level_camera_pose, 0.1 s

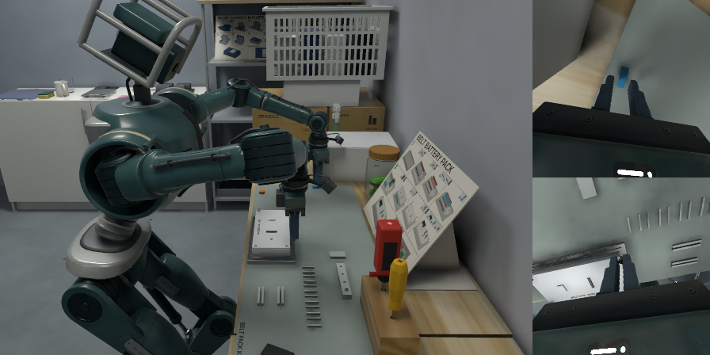R 63 545 957, 0 100 -1, -3 -1 -100, 8. L 174 600 1435, 0 100 0, 18 0 -98, 24. Base. Camera 643, 0 38 92, 100 1 0
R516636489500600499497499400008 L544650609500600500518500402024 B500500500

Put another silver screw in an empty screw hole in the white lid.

R512639493500600500497500400005
